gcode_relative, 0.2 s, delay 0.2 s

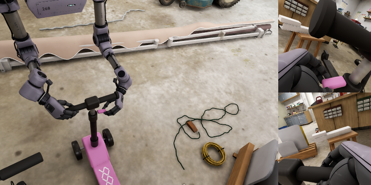R 463 -98 674, 3 78 -63, 100 -4 0, 16, tips 14 29 124, 22 65 125, 5 55 125, -11 50 120, -29 53 109. L 467 71 564, -4 -88 -48, -100 4 1, 17, tips 13 -32 123, 22 -64 126, 5 -64 126, -12 -56 122, -30 -57 109. Base. Camera 1044 -214 1549, -48 42 -77, 51 85 15

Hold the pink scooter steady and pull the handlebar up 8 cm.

T1 G91 G1 X0.0 Y0.0 Z0.0 A0.0 B0.0 C0.0 S1.7
T1 M100 (middle) 0.0 -0.2 1.1
T1 M100 (ring) 0.0 -1.5 -0.5
T2 G91 G1 X0.2 Y0.2 Z-0.8 A0.4 B0.0 C0.1 S19.2
T2 M100 (thumb) -2.0 11.1 3.5
T2 M100 (index) 0.5 -9.2 2.5
T2 M100 (middle) 0.0 -6.2 1.6
T2 M100 (ring) 0.2 -1.1 0.0
T2 M100 (little) 0.4 -1.1 0.0
